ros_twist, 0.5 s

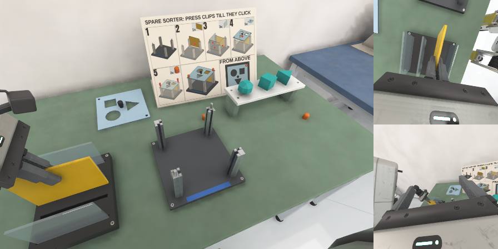R 211 -233 523, 77 64 -7, 61 -75 -25, 110. L 320 183 157, 4 -29 -96, -99 -11 0, 4. Base. Head -14 48. Camera 117 -19 460, 65 -16 -74, -24 -97 0

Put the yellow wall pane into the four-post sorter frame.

right_twist: {linear: {x: 0.000, y: 0.000, z: 0.000}, angular: {x: 0.00, y: 0.00, z: 0.00}}
right_gripper: {position: 0.110}
left_twist: {linear: {x: 0.076, y: -0.172, z: 0.119}, angular: {x: 0.00, y: 0.00, z: 0.00}}
left_gripper: {position: 0.000}
cmd_vel: {linear: {x: 0.000, y: 0.000}, angular: {z: 0.000}}
head: {pan: 0.00, tilt: 0.00}
